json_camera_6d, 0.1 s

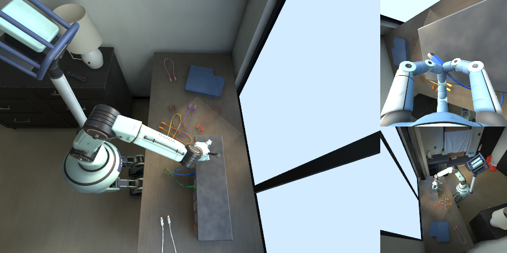R 82 121 993, 34 -1 94, -57 79 21, 2, tips 0 -9 129, 8 2 134, -9 1 134. Base. Camera 1208, 5 -45 -89
{"arm": {"position": [0.082, 0.121, 0.993], "rotation": [0.746, 0.612, -0.264, -0.574, 0.791, 0.212], "gripper": 0.002, "thumb": [0.000, -0.009, 0.129], "index": [0.008, 0.002, 0.134], "middle": [-0.009, 0.001, 0.134]}, "base": [0.000, 0.000, 0.000]}

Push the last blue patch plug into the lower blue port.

{"arm": {"position": [0.083, 0.121, 0.989], "rotation": [0.753, 0.583, -0.306, -0.547, 0.813, 0.201], "gripper": 0.000, "thumb": [0.000, -0.006, 0.128], "index": [-0.005, -0.003, 0.124], "middle": [0.005, -0.003, 0.123]}, "base": [0.000, 0.000, 0.000]}
